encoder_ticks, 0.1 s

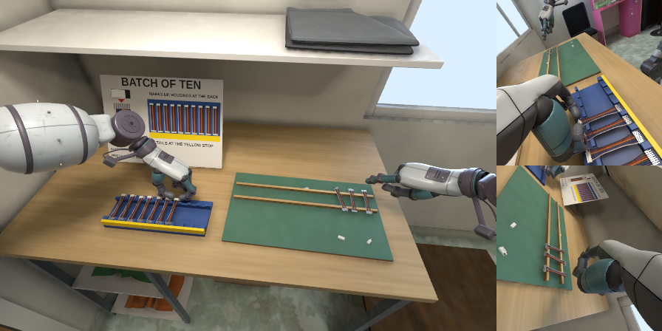R joints 57 87 -56 115 79 -19 -32, 628 -430 92, 41 -10 -91, 57 80 17, 0, tips 44 96 117, 40 136 150, 8 49 80. L joints 107 51 -108 90 128 -58 -71, 649 217 28, -18 1 -98, 6 100 0, 4, tips 25 -40 133, 27 -73 136, 9 -56 79. Torso joints 469. Base. Head 0 46. Camera 202 0 631, 70 0 -72, 0 -100 0
2698,3038,1407,3361,2952,1837,1680,0,44,96,117,40,136,150,8,49,80,3264,2629,820,3066,3503,1391,1244,4,25,-40,133,27,-73,136,9,-56,79,469,0,0,2048,2047,2568

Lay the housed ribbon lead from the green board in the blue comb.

2698,3038,1407,3361,2952,1837,1680,0,45,96,118,40,136,150,8,49,80,3264,2629,820,3066,3503,1391,1244,8,25,-38,133,26,-78,136,9,-55,86,469,0,0,2048,2047,2568
